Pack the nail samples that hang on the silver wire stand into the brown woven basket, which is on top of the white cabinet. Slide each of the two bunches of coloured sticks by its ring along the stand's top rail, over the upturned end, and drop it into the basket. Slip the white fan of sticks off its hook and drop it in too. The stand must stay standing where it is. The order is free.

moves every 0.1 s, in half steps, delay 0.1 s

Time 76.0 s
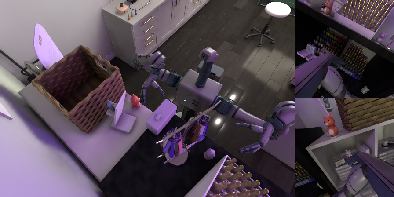C560 R498699367535559427408505460093t515490622i521603619m504605623r487605619l472601598e471730466 L594686305414548515509487599093t515510622i521397619m504395623r487394619l472398598e668741331

hold
R500496500 L500496500
R500484500e500484500 L500484500e500484500
R500470500e500470500 L500470500e501470502
R500458500e500460500 L500458500e499458498
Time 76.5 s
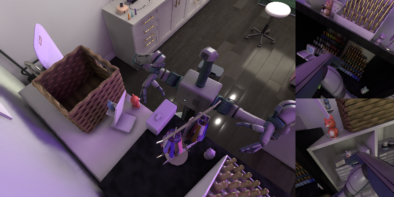C560 R498695367535559427408505460093t515490622i521603619m504605623r487605619l472601598e471726465 L594682305414548515509486599093t515510622i521397619m504395623r487394619l472398598e668737331

R500448500e502452496 L501448502e495452496
R500452500e500454497 L500452500e496454498
R500460500e500460500 L500460500e500460500
R500462500e498462501 L499462498e501462502
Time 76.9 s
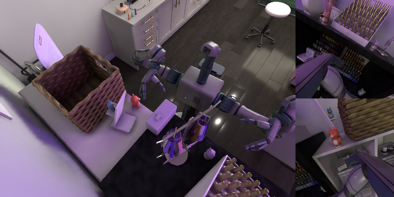C560 R498685367535559427408505460093t515490622i521603619m504605623r487605619l472601598e471717465 L594672305414548515509487599093t515510622i521397619m504395623r487394619l472398598e667727330

R500458500e500458500 L500458500e500458500
R500458500e500458500 L500458500e500458500
R500460500e500458500 L500460500e500460500
R500462500e500460500 L500462500e501460502
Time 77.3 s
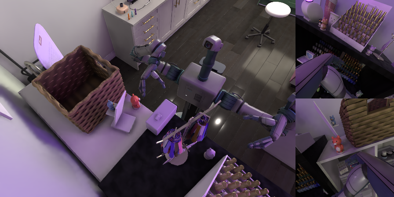C560 R498676367535559427408505460093t515490622i521603619m504605623r487605619l472601598e471708465 L594663305414548515509487599093t515510622i521397619m504395623r487394619l472398598e667718330

R500460500e500460500 L500460500e501460502
R500468500e500464503 L500466500e504466502
R500480500e499474506 L500480500e507478502
hold
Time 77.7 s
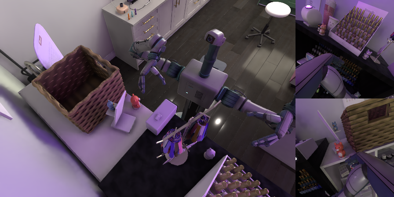C560 R498669367535559427408505460093t515490622i521603619m504605623r487605619l472601598e471700466 L594656305414548515509487599093t515510622i521397619m504395623r487394619l472398598e668711331

hold
hold
hold
hold
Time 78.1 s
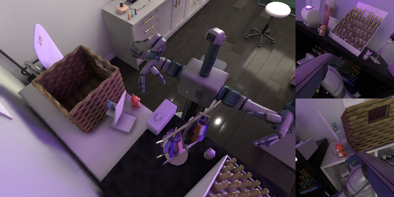C560 R498670367535559427408505460093t515490622i521603619m504605623r487605619l472601598e471700466 L594656305414548515509487599093t515510622i521397619m504395623r487394619l472398598e668711331

R504490499499500498500t500510500i500491503m500489500r500489500l500493504 L494492499498500501500
R510480497496500498500t500512500i500489503m500488500r500488500l500492504 L486484495498502504500
R520464493492498496500t500511500i500490503m500489500r500490499l501492504 L474472489496504508500
R525448486488498494500i500497501m500499500r500495499 L462460486494504512500
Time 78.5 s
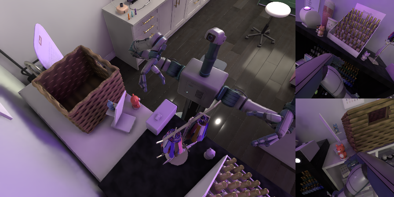C560 R500665366536556426409506460077t515501622i521593622m504594623r488594620l472594602e471698464 L591652304412546515511489599093t515510622i521397619m504395623r487394619l472398598e667709330

R527432480486498491500t501519500i500490502m500495500r500498500l500498501 L454448485494506515500
R528426474482498489500t500506500i500497501m500498500 L450440483492506516500
R526424465479498488500t501517498i499490501m500493499 L448434484492506519500
R520424457478496487500t500491500i500504500m500501500 L446434485490508520500
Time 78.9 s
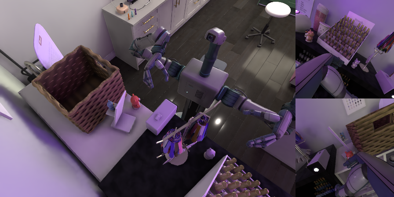C560 R506649360541543420410507458059t515514622i521586623m504590623r488592619l472592603e473690457 L580639300408536517517496599093t515510622i521397619m504395623r487394619l472398598e660702326

R512428449476496485500 L446434485490508520500
R504430439474496485500m500503500 L445432484490506520500e452472483
R497434432474496485500 L447432482490506520500e450472483
R493440428474496485500 L444434479490508520500e449474486
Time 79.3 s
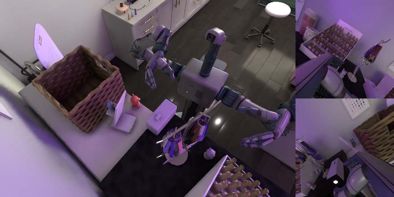C560 R508633347547524415412509453072t515504623i521591623m504591623r488592619l472592603e475685447 L569624297405525520522506597093t515510622i521397619m504395623r487394619l472398598e649696323

R489448426474498485500 L444436479491508522500e449474488
R487456425474498485500 L444438475491506522500
R484460425474498485500 L441438472490506520500
R481462422474496485500e502508436 L438440467490506520500
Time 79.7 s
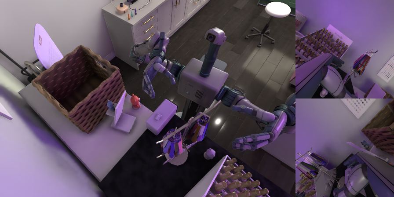C560 R505622331550503414414509450072t515504622i521591622m504591623r488592620l472592603e476684435 L556610292404513524526516595093t515510622i521397619m504395623r487394619l472398598e637689321

R479466418474496485500 L436444461491508522500
R479470416474498485500 L436452458493506520500
R481474414474498485500 L444460459493504518500
R484476415472498486500 L454466465494504515500
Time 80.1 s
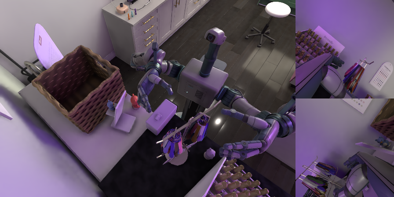C560 R501614313552481417416509446072t515504622i521591622m504591623r488592620l472592603e478685421 L543599283404502529529526592093t515510622i521397619m504395623r487394619l472398598e622683323

R485478426475498486500 L469476476497504510500
R488482437478498487500 L479486486498502507500
R491488454483498490500 L492492493
R496494471491500494500
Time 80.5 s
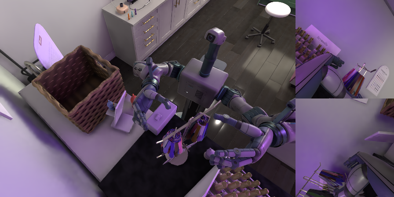C560 R498609300551464422418507443072t515504622i521591622m504591623r488592620l472592603e482687409 L538596279405498531529530591093t515510622i521397619m504395623r487394619l472398598e614680325

R496498485495500496500 L501498502
hold
hold
hold
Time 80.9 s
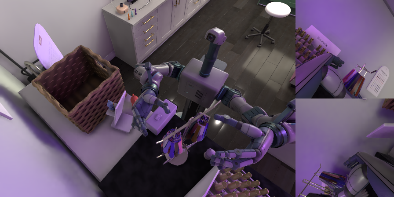C560 R498609298551461423418507443072t515504622i521591622m504591623r488592620l472592603e483688408 L538595280405498531529530591093t515510622i521397619m504395623r487394619l472398598e614680325

Lt500503499i501493497
Lt500506498
Lt500507497
hold
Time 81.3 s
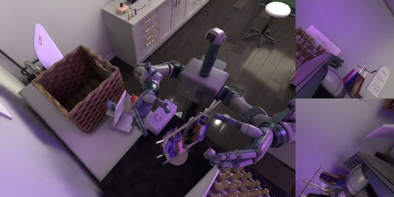C560 R498609298551461423418507443072t515504622i521591622m504591623r488592620l472592603e483688408 L538595279405498531529530591093t515515620i522390616m504395623r487394619l472398598e614680325

hold
hold
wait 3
R504500495500506503500 L490504500501502502500
R508500487498510507500 L477510502503506500500
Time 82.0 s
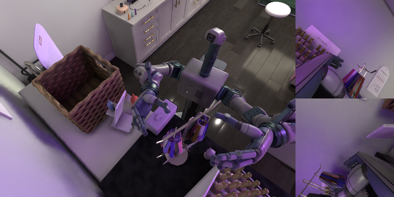C560 R498609298550461423418507443072t515504622i521591622m504591623r488592620l472592603e483687408 L538595280405498531529530591093t515517619i522390616m504395623r487394619l472398598e614680325

R513500478496514511500 L465514506503512500500
R516500471495518514500 L459516508504514502500
R516496471496516511500 L458518511504514502500
R516494475498510507500 L464516512502512503500
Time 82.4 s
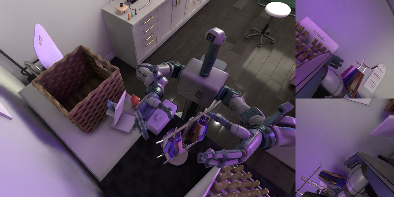C560 R500609293545463418412498453072t515504622i521591622m504592623r488592620l472592603e487685404 L530598282408496539536528589093t515517619i522390616m504395623r487394619l472398598e609681324

R512492479 L472510506502508503500
R511492482500502500500 L473510500
R508494484 L476506501500502500500
R508494487 L480506500
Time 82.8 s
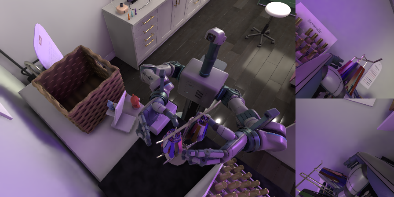C560 R503607288543463417411496456072t515504622i521591622m504591623r488592620l472592603e492683400 L524601283410494544541527587093t515517619i522390616m504395623r487394619l472398598e606682324

R504494489 L486504505
R504496492 L491504512
L492502513
L494502512
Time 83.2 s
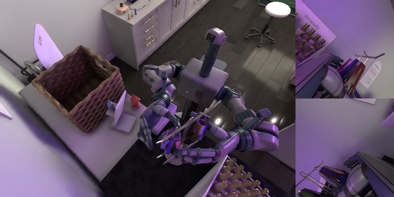C560 R504606286543463417410496456072t515504622i521591622m504591623r488592620l472592603e495683399 L521602284410494544541527587093t515517619i522390616m504395623r487394619l472398598e606683323

L492504513
L491504512
R500500500 L493502510
L496502511
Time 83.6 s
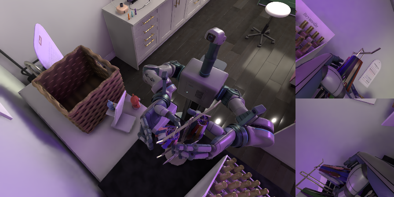C560 R504606286542463417410496456072t515504622i521591622m504591623r488592620l472592603e495683399 L519602287410494544541527587093t515517619i522390616m504395623r487394619l472398598e608684322

L496500511
L493500510
L494500509
L496502505
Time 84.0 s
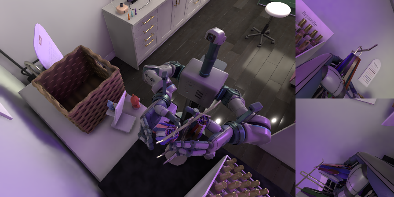C560 R504606286542463417410496456072t515504622i521591622m504591623r488592620l472592603e495683399 L518602289410494544541527587093t515517619i522390616m504395623r487394619l472398598e608684322

hold
L498500501
hold
hold
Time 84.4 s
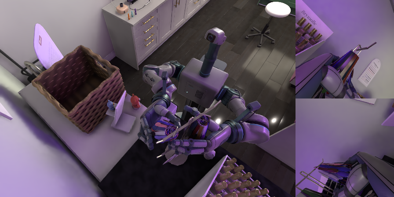C560 R504606286542463417410496456072t515504622i521591622m504591623r488592620l472592603e495683399 L518603289410494544541527587093t515517619i522390616m504395623r487394619l472398598e609684322

hold
hold
hold
Rt500502499i500499500m500498500r500499500l500499500
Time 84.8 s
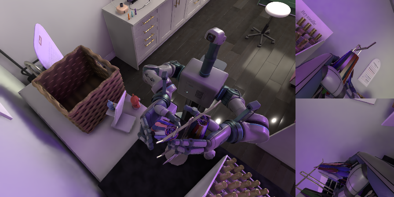C560 R504606286542463417410496456072t515504622i521591622m504591623r488592620l472592603e495683399 L517603289410494544541527587093t515517619i522390616m504395623r487394619l472398598e609684322

R500498503498504501500t500513499i500488500m500488500r500488500l501490503
R496496505497508502500i500486500m500488500l500491503
Ri500487500m500488500r500489500l500494502
Rt500503500i500498500m500490500r500490500l500491502
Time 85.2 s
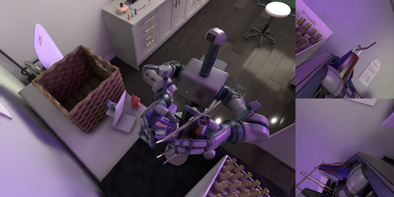C560 R504606286540463416409495459051t515514622i521580623m504581623r488581620l472583606e495682399 L517603289410494544541527587093t515517619i522390616m504395623r487394619l472398598e609684322

R500500500500502500500t500499500i500498500m500501500r500495500l500494501
Rt501506500i500495500m500503500
Rt501511498i499493499m500501499
hold
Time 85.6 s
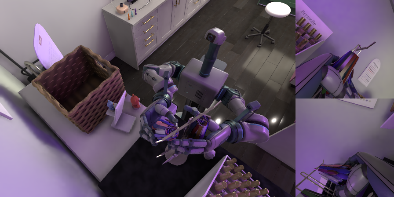C560 R504606286539463416409495460050t515513622i521578623m504579623r488575620l472577607e495682399 L517603289410494544541527587093t515517619i522390616m504395623r487394619l472398598e609684322

Rt501515497i500488499m500494499r500495500l500495500 L504500495
Rt501513498i500486500m500494500r500497499l500494500 L509498488
Rr500497499 L513496480
Ri499487499 L516496475
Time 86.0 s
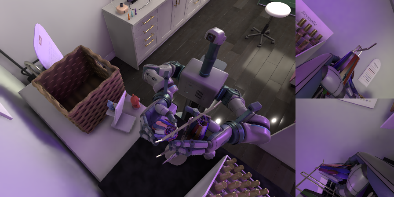C560 R504606287539463416409495460047t516514622i521578623m504576623r487573619l472572607e495682399 L519602288410494544541527587093t515517619i522390616m504395623r487394619l472398598e608684323

L521494474
Rm500498499r500501500 L525492476
L533488488499496498500
L544484495499492498500
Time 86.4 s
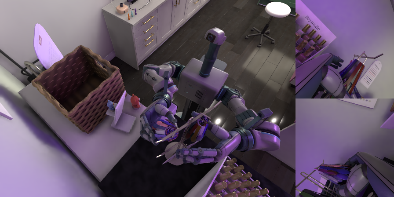C560 R503606286539463416409495460047t515514622i521577623m504575623r487573619l472571607e495682399 L523601283410494544541527587093t515517619i522390616m504395623r487394619l472398598e608682324

L554480492496486498500
L556478485496484498500
L548480487496486498500
L535486494496488498500
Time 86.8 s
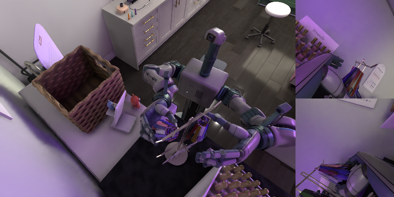C560 R504606287539463416409495460047t515514622i521577623m504575622r487573619l472571607e495682399 L535597280406496535532529590093t515517619i522390616m504395623r487394619l472398598e614679325

L516494498
L504496499500498500500
L499500498
hold
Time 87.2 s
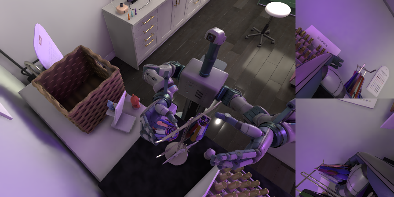C560 R504606287539463416409495460047t515514622i521577623m504575622r487573619l472571607e495682399 L538595279405498531529530591093t515517619i522390616m504395623r487394619l472398598e615679326

hold
hold
R502500499500496497500
R502498496501492492500
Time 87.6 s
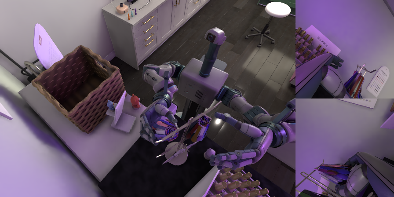C560 R504606286539463416409495459047t515514622i521577623m504575622r487573619l472571607e495682399 L538595280405498531529529591093t515517619i522390616m504395623r487394619l472398598e615679326

R501498492500490487500
R502496489500488483500
R495496486500486480500
R492496486501486482500
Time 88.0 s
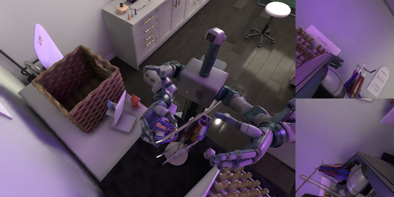C560 R504605285542458420413505452047t515514622i521577623m504575622r487573619l472571607e497683397 L538595279405498531529529591093t515517619i522390616m504395623r487394619l472398598e615679326

R490496487501488484500
R490496487500490487500
R490494490500494490500
R488496491500496493500t501515497i500489499m500498500r500499500
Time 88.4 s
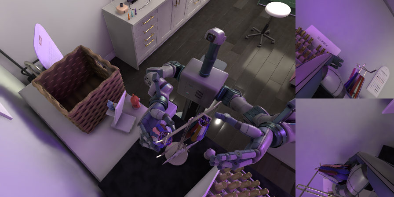C560 R502604282544454423418515444047t515514622i521577623m504575622r487573619l472571607e501683394 L538595280405498531529529591093t515517619i522390616m504395623r487394619l472398598e615679326

R488496491
R487498492500498497500
R490498493
R491498494
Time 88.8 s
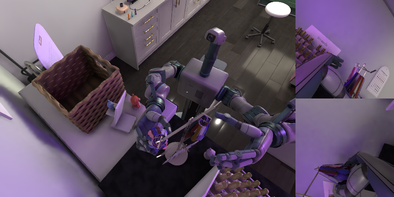C560 R499603280544452424420517443047t515514622i521577623m504575623r487573619l472571607e505682392 L538595279405498531529529591093t515517619i522390616m504395623r487394619l472398598e615679326

hold
hold
hold
hold
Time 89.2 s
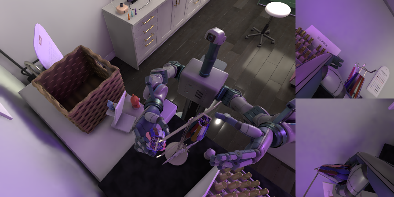C560 R498603280544452424420517443047t515514622i521577623m504575623r487573619l472571607e506682391 L538595279405498531529529591093t515517619i522390616m504395623r487394619l472398598e615679326

R497498502 Lt500479503i499517506m500512500r500512500l500508504
R494498505
R488496511 Lt500482502m500511500r500510499l500508504
R487496520 Lt500489500i500511502m500512500r500510499l500506503
R488496534502502503500 Lt500492500i500512501m500512500r500512500l501507503
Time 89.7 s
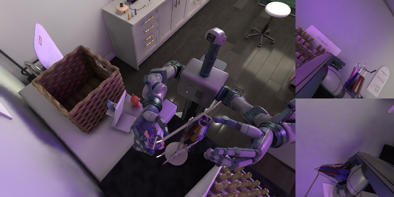C560 R497602281544452424420517443047t515514622i521577623m504575623r487573619l472571607e503682393 L538595279405497531529529591074t515496622i521407622m504408623r488407619l472407603e615679326

R490496550506504505500 Lt500493500i500511501m500512500r500513500l501510503
R501496569515506506500e446496551 L502500506499498498500t500494500m500505500r500506500l500510503
R513498588521510512500e450486563 L506504511500494497500t500494500i500505500m500505500r500505500l500504501
R516498595526514515500 L512510519501488494500t500494500i500503500l500503501
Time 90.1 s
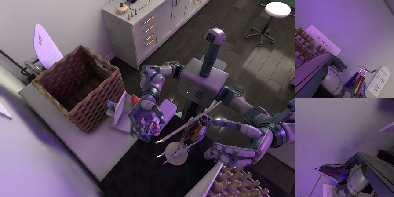C560 R496602293542460419417518448047t515514622i521577623m504575623r487573619l472571607e491681404 L538596280405498530528529591052t515487622i521419623m504420623r488420619l472419606e617680325

R512496596528514517500 L513516528501482492500t499500500i500503500r500502500
R502494596529514518500 L515522534503476490500t500499500i500502500
R489494593526514518500 L512526536503472488500t500501500i499500500
R477492590526516518500 L509530536504468485500t501493499i500504500m500502500
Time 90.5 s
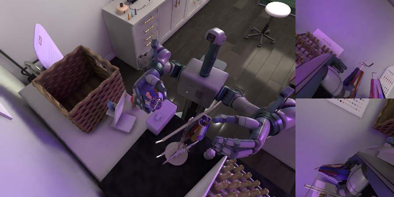C560 R497602314536483408409516461047t515514622i521577623m504575623r487573619l472571607e488675420 L541600285401504515515526595046t515484622i521422623m504423623r488422619l473420607e629681325

R468492584524516519500 L505530534504468485500t500498500i500501500m500500499
R457490580526514521500 L504530529505470486500m500499500e522490516
R447492577526514521500 L504530525506470485500m500499500e514488515
R439494573526516521500t503515497 L502528519505472486500e506482518
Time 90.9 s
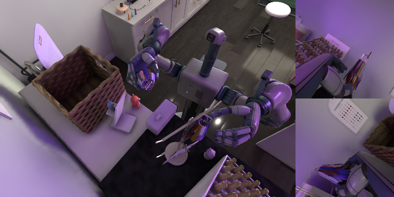C560 R489601332526505404404509474047t515514622i521577623m504575623r487573619l472571607e489670431 L542607291401514491495522597043t515481622i521424623m504423623r488422619l472420607e636679329

R431494569524516522500 L499528518505472486500e502482519
R423496565524516522500 L495528516505472486500
R420500557524516522500 L494524515505474486500
R414504549527514522500 L492526509505474486500
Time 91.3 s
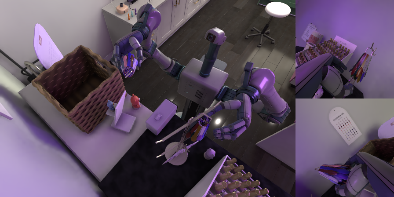C560 R473601347513526404401497486047t516514622i521577623m504575623r487573619l472571607e492668437 L542614294407524472476520595043t515482622i521423623m504423623r488422619l472420607e635674333

R414508542527514522500 L489528506505472486500
R415514533526514521500 L487530502505468486500
R416520528526514521500 L483530500505468486500
R418526524528512521500 L480528497506470488500
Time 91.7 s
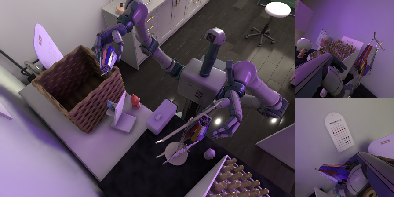C560 R454605356498545411402483494047t516514622i521577623m504575623r487573619l472571607e494666437 L540620295418534453458520588044t515482622i521423623m504423623r488422619l472420607e630669338

R420532517530510520500 L481524494506474488500
R430538507530510520500 L484518495503482490500e464488509
R438544501530508520500 L490512493501488494500
R446550495530506517500t500515497r500499500
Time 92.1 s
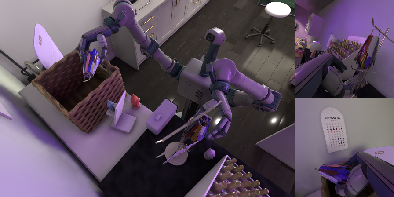C560 R437613360484562423405469496047t516514622i521577623m504575623r487573619l472571607e493667434 L537625293430542442445522581044t515482622i521423623m504423623r488422619l472420607e623666341

R457554492530504517500 L500502500502498499500
R466558488532504516500 L501500502
R473560488530502513500
R482548489523500510500
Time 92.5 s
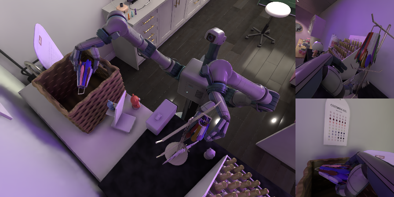C560 R428625358473576440409460490047t515514622i521577623m504575623r487573619l472571607e488671435 L537625293432543441444522580044t515482622i521423623m504423623r488422619l473420607e623666341

R489536488516500508500
R495518494509500506500
hold
hold
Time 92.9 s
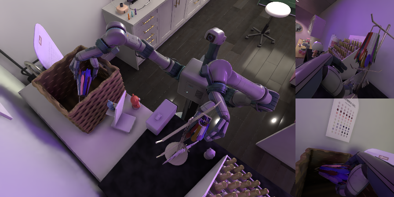C560 R425632357469580448411456485047t515514622i521577623m504575623r487573619l472571607e486672437 L537625293432543441444522580044t515482622i521423623m504423623r488422619l473420607e623666341

hold
hold
hold
Rt501508499i500494500m500499500 L495504496t500496499i500503500m500501500r500504500l500504501
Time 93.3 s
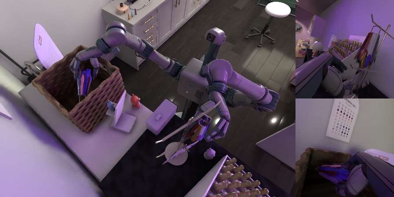C560 R425632357469580448411456485047t515514622i521577623m504575623r487573619l472571607e486672437 L537625293432543441444522580044t515482622i521423623m504423623r488422619l473420607e623666341

Rt500499500i500499500m500499500r500499500 L488508491t501484496i500509499m500504499
Rt500498500i500502500m500502500r500502500l500502500 L480512483t500494499i500505500m500501500
Rt500496500i500504500m500505500r500505500l500504500 L472516476t501485496i500510498m500505499
Rt500491499i500512499m500511500r500514500l500514498 L470520473t499507502i500497500m500502500
